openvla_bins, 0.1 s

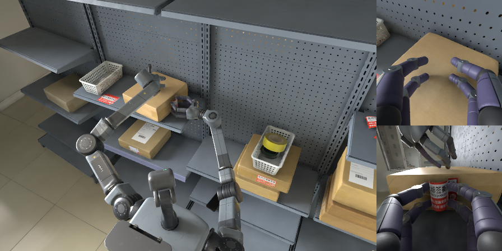R -77 -131 1639, -83 -36 43, 56 -59 59, 36, tips 22 -29 175, 22 26 175, -22 28 175, -22 -27 175. L -204 -262 1673, 9 -7 99, 100 2 -9, 50, tips 22 35 176, 22 -34 176, -22 -34 176, -22 34 176. Camera 1423, -5 -73 -69

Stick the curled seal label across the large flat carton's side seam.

127 128 128 128 128 128 35 128 128 128 128 128 127 128 127 127 128 128 128 128 128 128 128 128 128 85 128 128 128 128 128 128 128 128 127 128 128 128
